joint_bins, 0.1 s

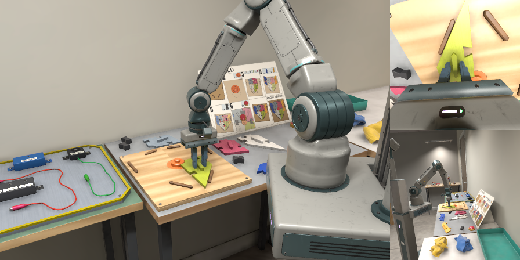R joints 65 42 37 127 -56 29 -104, 385 -218 39, 0 1 -100, 87 50 0, 22. Torso joints 597. Base. Camera 238 807 569, 14 -92 -37, -99 -15 -1

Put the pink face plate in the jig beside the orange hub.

132 125 132 128 133 131 124 51 128 128 128 128
